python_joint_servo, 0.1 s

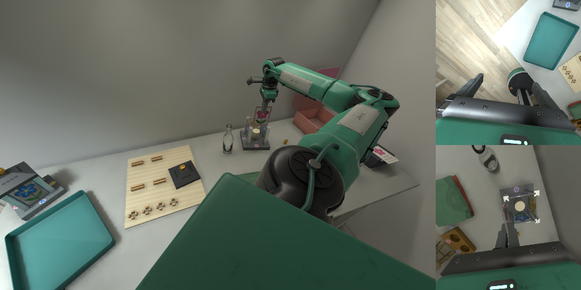R joints 97 110 -95 87 -93 92 -57, 291 -795 270, 0 0 -100, 57 -82 0, 3. L joints 124 56 -110 92 109 -98 34, 591 382 463, 0 0 -100, 0 -100 0, 110. Torso joints 726. Base. Head -57 44. Camera 98 -70 720, 39 -60 -70, -84 -55 0
right.servo_j([1.701, 1.916, -1.659, 1.520, -1.617, 1.601, -1.001])
right.gripper.move(0.003)
left.servo_j([2.166, 0.974, -1.926, 1.597, 1.900, -1.709, 0.587])
left.gripper.move(0.110)
torso.move(0.726)
base.move(0.000, 0.000, 0.000)
head.move(-0.993, 0.775)

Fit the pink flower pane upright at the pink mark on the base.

right.servo_j([1.698, 1.918, -1.665, 1.516, -1.615, 1.591, -1.006])
right.gripper.move(0.000)
